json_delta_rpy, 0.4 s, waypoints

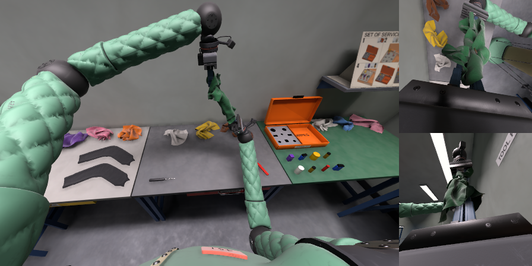R 694 -207 1180, 12 58 81, 98 -21 0, 2. L 707 -105 1333, -1 -9 -100, -100 9 1, 18. Base. Head -5 44. Camera 146 -8 1582, 71 -6 -70, -9 -100 0

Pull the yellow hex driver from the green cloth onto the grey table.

{"right": {"position": {"x": -1.4, "y": -7.7, "z": -6.4}, "rotation": {"roll": 0.1, "pitch": 0.0, "yaw": 0.0}, "grip": 0.03}, "left": {"position": {"x": 0.0, "y": 0.3, "z": 0.5}, "rotation": {"roll": 0.0, "pitch": 0.1, "yaw": 0.0}, "grip": 0.08}}
